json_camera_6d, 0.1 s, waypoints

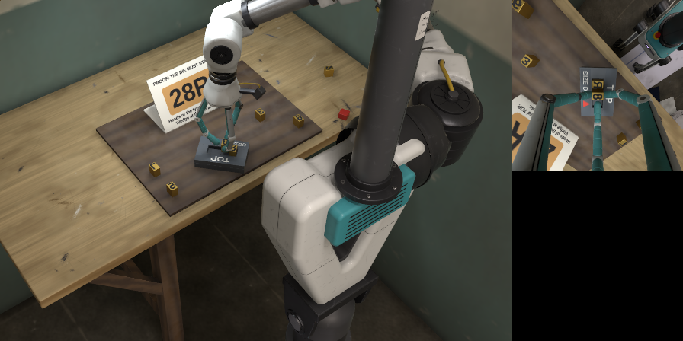R -80 -67 1585, -4 66 75, -60 58 -54, 18, tips 0 -18 199, 15 10 199, -9 5 197. Base. Camera 2010, 3 -66 -75
{"arm": {"position": [-0.080, -0.067, 1.585], "rotation": [0.796, 0.478, -0.371, -0.603, 0.583, -0.544], "gripper": 0.018, "thumb": [0.000, -0.018, 0.199], "index": [0.015, 0.010, 0.199], "middle": [-0.009, 0.005, 0.197]}, "base": [0.000, 0.000, 0.000]}

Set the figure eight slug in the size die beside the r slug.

{"arm": {"position": [-0.080, -0.057, 1.596], "rotation": [0.799, 0.479, -0.364, -0.600, 0.586, -0.545], "gripper": 0.003, "thumb": [0.000, -0.014, 0.198], "index": [0.010, 0.002, 0.197], "middle": [-0.010, 0.005, 0.197]}, "base": [0.000, 0.000, 0.000]}
